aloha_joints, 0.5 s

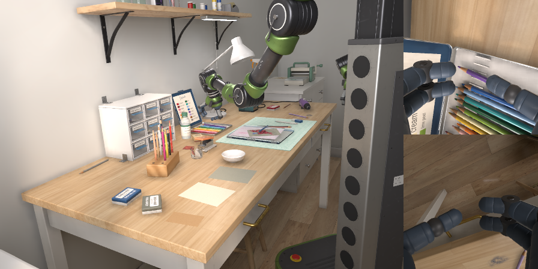R joints 17 5 120 -31 -97 -139, 463 -398 812, 0 0 -100, -35 94 0, 17, tips 0 -18 130, 12 17 131, -12 16 131. L joints 8 36 68 17 -106 34, 739 291 783, 51 15 -85, -61 -63 -48, 32, tips 0 25 130, 12 -24 131, -12 -24 131. Torso joints 500. Base. Camera -849 856 1188, 91 -30 -28, -33 -94 -6
[0.138, 0.628, 1.191, 0.304, -1.851, 0.597, 0.25, 0.000, 0.025, 0.130, 0.012, -0.024, 0.131, -0.012, -0.024, 0.131, 0.304, 0.087, 2.095, -0.537, -1.686, -2.426, 0.14, 0.000, -0.018, 0.130, 0.012, 0.017, 0.131, -0.012, 0.016, 0.131, 0.500, 0.000, 0.000, 0.000]

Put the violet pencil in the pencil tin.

[0.178, 0.591, 1.268, 0.547, -1.679, 1.421, 0.26, 0.000, 0.025, 0.130, 0.012, -0.023, 0.131, -0.012, -0.023, 0.131, 0.303, 0.087, 2.094, -0.537, -1.685, -2.426, 0.14, 0.000, -0.018, 0.130, 0.012, 0.017, 0.131, -0.012, 0.017, 0.131, 0.500, 0.000, 0.000, 0.000]
